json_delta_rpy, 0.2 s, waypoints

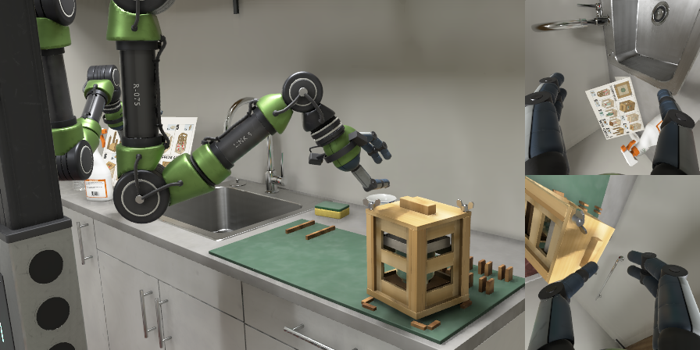R 442 -450 293, 85 -12 -51, 50 47 72, 42, tips 0 -30 146, 12 29 147, -12 29 147. L 461 480 292, 82 16 -54, -57 18 -80, 126, tips 0 75 145, 12 -74 147, -12 -74 147. Base. Camera -474 -1132 559, 64 73 -23, 74 -67 -5

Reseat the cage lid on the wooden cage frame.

{"right": {"position": {"x": 6.7, "y": -4.6, "z": 4.5}, "rotation": {"roll": 12.1, "pitch": -7.5, "yaw": -18.9}, "thumb": {"thumb_x": 0.0, "thumb_y": -0.1, "thumb_z": -0.1}, "index": {"index_x": 0.0, "index_y": 0.1, "index_z": -0.1}, "middle": {"middle_x": 0.0, "middle_y": 0.1, "middle_z": -0.1}}, "left": {"position": {"x": 0.2, "y": -0.1, "z": 0.0}, "index": {"index_x": 0.0, "index_y": -0.1, "index_z": 0.0}, "middle": {"middle_x": 0.0, "middle_y": -0.1, "middle_z": 0.0}}, "base": {"forward": 0.0, "left": -0.1, "turn_left": 0.0}}
